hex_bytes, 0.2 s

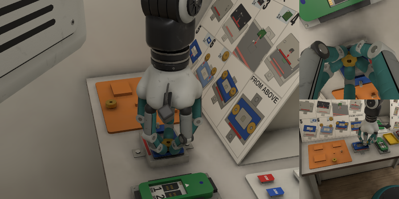R 28 382 517, 0 100 0, -50 0 86, 19, tips 0 -17 146, 16 -7 146, 10 14 146, -9 15 146, -16 -6 146. Camera 427, -1 50 87, 100 1 0

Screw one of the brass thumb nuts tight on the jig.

7FD7FC8018007FECF3F9B800800800800800800800800800800800800800800800
